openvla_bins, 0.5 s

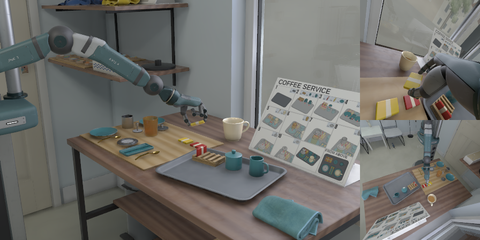R 69 2 1628, 30 81 50, 95 -27 -12, 34, tips 16 11 124, 15 75 125, 6 44 63. Base. Camera 586, -2 -96 -29

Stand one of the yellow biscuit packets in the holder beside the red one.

132 137 99 69 102 101 49 128 128 128 128 128 128 128 128 128 128 128 128
